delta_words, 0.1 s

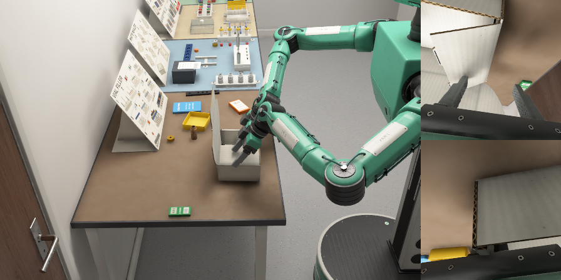R 62 1050 1471, -55 83 3, -6 0 -100, 9. L 42 951 1239, -58 82 2, -4 -1 -100, 79. Base. Camera 1075, -3 58 82, 100 5 0

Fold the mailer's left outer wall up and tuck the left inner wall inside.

R left 2 down 7 away 1 tipaway 1 ccw 1 tipleft 2 close 9 L right 1 down 31 away 17 tipaway 0 open 1 B500500500
